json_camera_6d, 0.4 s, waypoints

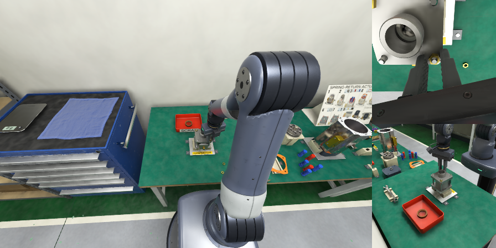R 132 79 736, 0 64 77, 95 -25 21, 20. Base. Head -3 50. Camera 753, 0 -64 -77
{"arm": {"position": [0.132, 0.079, 0.736], "rotation": [-0.327, -0.726, 0.605, 0.945, -0.248, 0.213], "gripper": 0.020}, "base": [0.000, 0.000, 0.000], "head": [-0.052, 0.872]}

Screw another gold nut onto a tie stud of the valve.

{"arm": {"position": [0.132, 0.078, 0.736], "rotation": [-0.337, -0.727, 0.598, 0.942, -0.257, 0.217], "gripper": 0.000}, "base": [0.000, 0.000, 0.000], "head": [-0.050, 0.870]}
